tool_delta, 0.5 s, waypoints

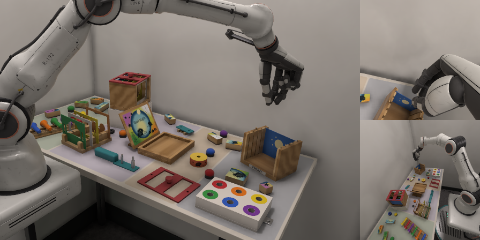R 316 338 1019, 4 100 2, 81 -5 58, 5, tips 21 53 177, 33 80 178, 9 80 178, -14 57 93, -30 56 83. Base. Camera 581, 2 39 92, 100 -5 0

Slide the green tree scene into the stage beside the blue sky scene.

R618399500504497563502t500499500i500500500m500500500r500500500l500499501 B500500500
